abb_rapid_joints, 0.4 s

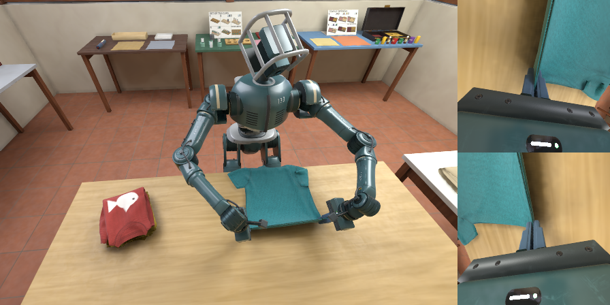R joints 75 29 -78 64 -79 89 -55, 532 -145 47, -25 33 -91, 97 1 -26, 3. L joints 75 31 -79 63 -79 90 -56, 533 165 45, -25 -33 -91, -96 -1 27, 3. Torso joints 344. Base. Camera 908 -269 842, -71 9 -70, 12 99 1
T_ROB_R: MoveAbsJ [75.3,29.1,-78.5,63.6,-79.0,89.5,-55.1], vmax, fine, tool0;
T_ROB_R: g_MoveTo 2.6;
T_ROB_L: MoveAbsJ [75.4,30.7,-78.8,62.6,-78.6,90.3,-56.3], vmax, fine, tool0;
T_ROB_L: g_MoveTo 2.7;
Set_torso [343.5];
Set_base [0.0,0.0,0.0];

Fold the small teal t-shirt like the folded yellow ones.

T_ROB_R: MoveAbsJ [76.2,21.8,-79.5,49.2,-79.2,92.8,-61.4], vmax, fine, tool0;
T_ROB_R: g_MoveTo 3.1;
T_ROB_L: MoveAbsJ [76.2,23.2,-79.8,47.6,-78.5,93.7,-63.1], vmax, fine, tool0;
T_ROB_L: g_MoveTo 0.0;
